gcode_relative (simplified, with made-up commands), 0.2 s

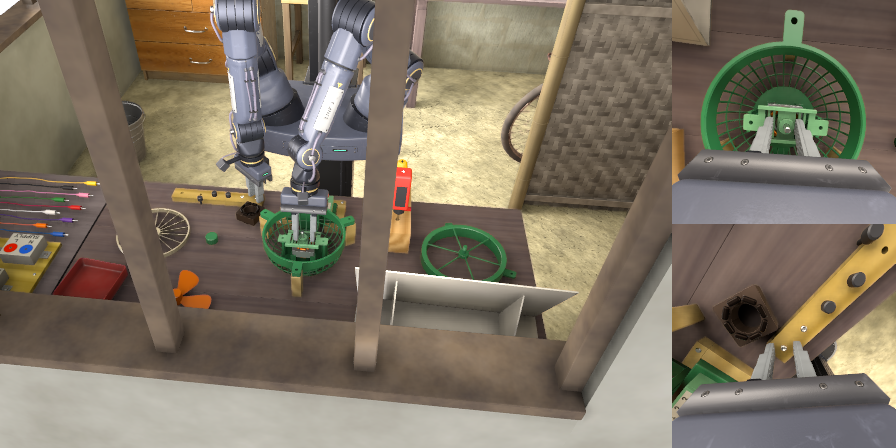R 290 -166 31, 0 0 -100, -67 -74 0, 26. L 481 0 74, 26 1 -97, 1 -100 0, 31. Base. Camera 1512 171 1085, -73 -7 -68, -10 99 1

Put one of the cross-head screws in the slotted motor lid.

T1 G91 G1 X0.0 Y0.0 Z0.0 A0.0 B0.0 C0.0 S1.3
T2 G91 G1 X0.0 Y0.0 Z0.0 A0.0 B0.0 C0.0 S33.6
